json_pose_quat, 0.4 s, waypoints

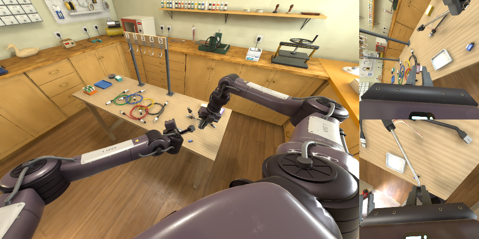R 461 -365 135, 9 32 -94, -49 -81 -32, 11. L 523 -212 171, 80 -36 -49, -54 -4 -84, 14. Camera 126 -42 670, 60 -32 -73, -47 -88 0
{"right": {"position": [0.461, -0.365, 0.135], "rotation": [0.167, -0.952, 0.256, -0.002], "gripper": 0.011}, "left": {"position": [0.523, -0.212, 0.171], "rotation": [0.217, -0.559, 0.658, -0.456], "gripper": 0.014}}

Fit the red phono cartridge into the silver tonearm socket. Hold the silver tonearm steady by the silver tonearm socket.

{"right": {"position": [0.475, -0.339, 0.155], "rotation": [0.208, -0.918, 0.338, 0.017], "gripper": 0.000}, "left": {"position": [0.512, -0.205, 0.196], "rotation": [0.305, -0.455, 0.710, -0.444], "gripper": 0.000}}
